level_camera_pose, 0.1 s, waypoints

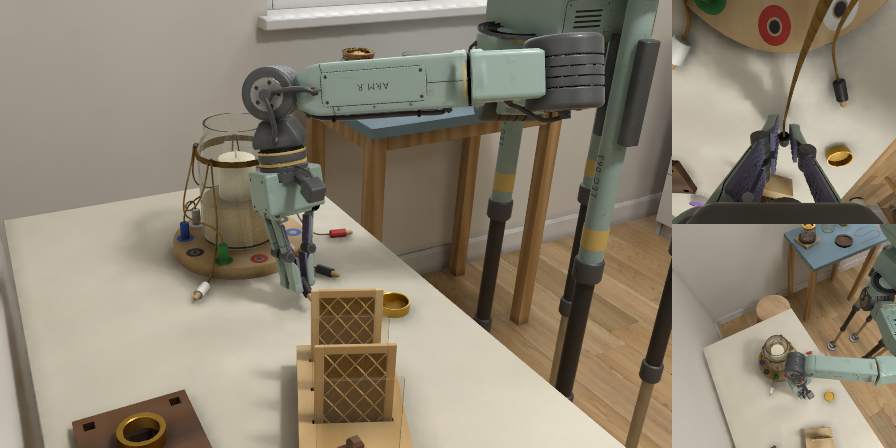R -41 480 817, 14 97 -21, 84 0 54, 13. Base. Camera 522, 1 44 90, 100 -2 0
R490620454514597479584500554013 B500500500

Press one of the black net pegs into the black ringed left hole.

R473613457493599510581500558007 B500499500
